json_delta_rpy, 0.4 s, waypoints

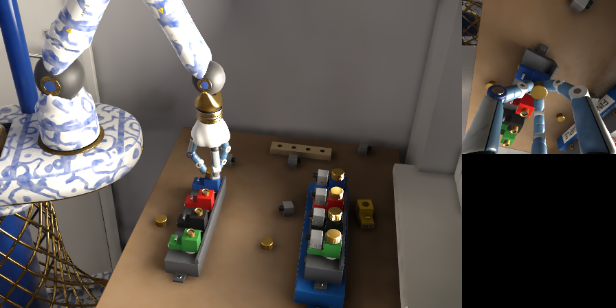R 396 -105 921, 1 0 -100, 93 -38 1, 23, tips 0 -19 146, 17 9 146, -17 10 145. Base. Camera 301 -1218 1758, 10 81 -58, 99 -13 0

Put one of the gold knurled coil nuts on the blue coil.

{"arm": {"position": {"x": -0.3, "y": -2.0, "z": 0.0}, "rotation": {"roll": 0.6, "pitch": 0.3, "yaw": -50.4}, "grip": 0.06, "thumb": {"thumb_x": 0.0, "thumb_y": 9.7, "thumb_z": -4.1}, "index": {"index_x": -14.7, "index_y": -5.2, "index_z": -7.0}, "middle": {"middle_x": 9.4, "middle_y": -8.2, "middle_z": -5.0}}, "base": {"forward": -0.4, "left": 0.2, "turn_left": 0.0}}
